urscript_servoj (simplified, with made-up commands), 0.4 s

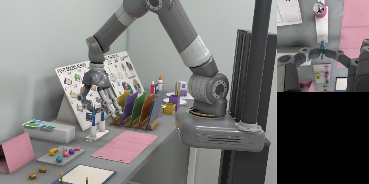R joints -31 32 -63 117 19 63 136, 492 -168 121, 0 0 -100, -91 42 0, 10, tips 0 -19 158, 30 109 169, 0 14 160, -30 109 169. Torso joints 702. Camera 354 1580 580, -2 -98 -21, -100 1 7
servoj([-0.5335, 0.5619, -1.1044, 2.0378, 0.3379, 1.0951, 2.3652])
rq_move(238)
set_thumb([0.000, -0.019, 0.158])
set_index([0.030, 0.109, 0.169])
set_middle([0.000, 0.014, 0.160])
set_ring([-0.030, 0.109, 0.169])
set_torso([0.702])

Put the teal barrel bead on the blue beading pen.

servoj([-0.5253, 0.5706, -1.0943, 2.0442, 0.3574, 1.0791, 2.3586])
rq_move(255)
set_thumb([0.000, -0.015, 0.156])
set_index([0.030, 0.111, 0.168])
set_middle([0.000, 0.010, 0.158])
set_ring([-0.030, 0.111, 0.168])
